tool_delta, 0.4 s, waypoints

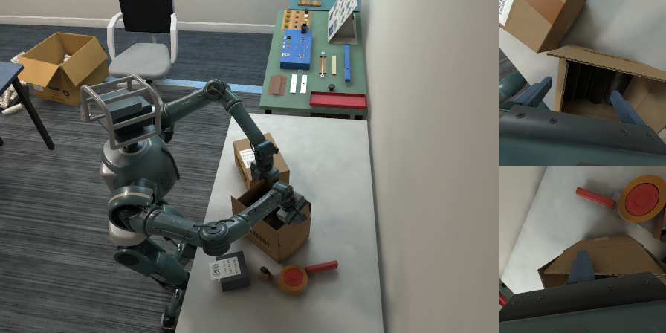R 139 1283 901, 33 94 8, -65 29 -71, 0. L 14 1267 1061, 0 100 0, 70 0 -71, 110. Base. Camera 1496, -3 73 68, 100 4 0

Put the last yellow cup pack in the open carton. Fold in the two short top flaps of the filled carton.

R460503513500470509500 L500537513500500500500 B500500500
